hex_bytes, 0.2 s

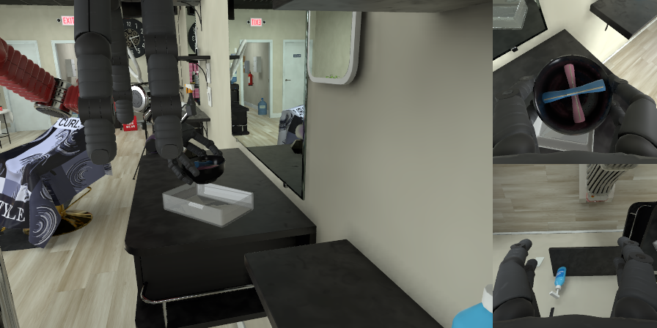R -81 38 263, 0 100 0, -24 0 97, 126, tips 18 -74 147, 18 74 147, -18 74 147, -18 -74 147. L -107 240 807, 62 72 -33, -47 0 -88, 94, tips 19 57 147, 18 -54 147, -18 -47 147, -18 48 147. Camera 318, -1 27 96, 100 2 0

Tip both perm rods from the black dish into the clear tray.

8008008008008008000008008008008008008008008008008008008007167817377908058785EB800800800800800800800800800800800800
